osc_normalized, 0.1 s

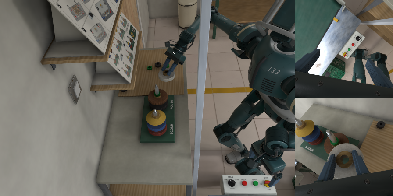R 470 -307 1005, 67 20 -72, 28 -96 -1, 39. L 349 360 1012, 0 0 -100, 0 -100 0, 110. Base. Camera 781 654 1906, -13 -66 -74, -94 31 -12

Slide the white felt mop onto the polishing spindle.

[0.086, 0.064, 0.080, 0.000, -0.003, -0.028, 1.00, 0.000, 0.000, 0.000, 0.000, 0.000, 0.000, -1.00, 0.000, 0.000, 0.000]
